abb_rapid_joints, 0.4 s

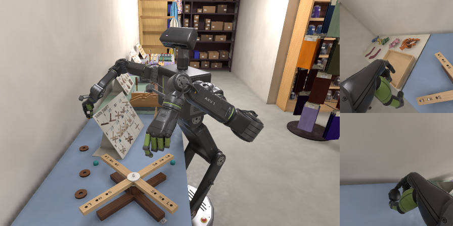R joints 100 72 -118 107 -129 83 -66, 446 -465 137, 1 0 -100, 34 -94 0, 20, tips 15 22 125, 16 68 126, 6 45 63, -10 43 56, -22 41 51. L joints 73 77 -40 110 67 -100 48, 442 437 373, 0 0 -100, -90 -43 0, 38, tips 15 -11 114, 15 -83 115, 6 -43 74, -10 -40 66, -21 -39 59. Torso joints 461. Base. Camera 737 939 772, -51 -75 -42, -83 56 1
T_ROB_R: MoveAbsJ [99.7,71.8,-118.4,107.2,-128.9,83.4,-66.0], vmax, fine, tool0;
T_ROB_R: g_MoveTo 20.1;
T_ROB_R: Set_thumb [15.1,21.7,124.6];
T_ROB_R: Set_index [15.7,68.3,125.7];
T_ROB_R: Set_middle [6.4,45.4,62.5];
T_ROB_R: Set_ring [-10.3,43.0,55.6];
T_ROB_R: Set_little [-21.7,41.4,50.8];
T_ROB_L: MoveAbsJ [73.3,77.2,-40.5,110.0,67.1,-99.5,47.6], vmax, fine, tool0;
T_ROB_L: g_MoveTo 37.5;
T_ROB_L: Set_thumb [15.0,-10.7,113.9];
T_ROB_L: Set_index [14.9,-83.1,115.0];
T_ROB_L: Set_middle [6.1,-43.4,73.9];
T_ROB_L: Set_ring [-9.9,-40.4,66.0];
T_ROB_L: Set_little [-21.2,-39.3,59.5];
Set_torso [461.1];
Set_base [0.0,0.0,0.0];

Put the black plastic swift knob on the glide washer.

T_ROB_R: MoveAbsJ [100.0,61.9,-114.6,108.2,-128.3,77.5,-78.2], vmax, fine, tool0;
T_ROB_R: g_MoveTo 4.9;
T_ROB_R: Set_thumb [16.1,40.3,120.4];
T_ROB_R: Set_index [17.9,50.1,120.6];
T_ROB_R: Set_middle [6.4,44.6,63.0];
T_ROB_R: Set_ring [-10.5,43.3,55.4];
T_ROB_R: Set_little [-21.3,41.3,50.8];
T_ROB_L: MoveAbsJ [73.3,77.4,-40.4,110.1,67.2,-99.5,47.7], vmax, fine, tool0;
T_ROB_L: g_MoveTo 38.1;
T_ROB_L: Set_thumb [14.7,-10.9,113.9];
T_ROB_L: Set_index [14.9,-83.0,115.5];
T_ROB_L: Set_middle [6.1,-43.3,73.3];
T_ROB_L: Set_ring [-9.9,-39.6,66.2];
T_ROB_L: Set_little [-21.0,-39.4,59.5];
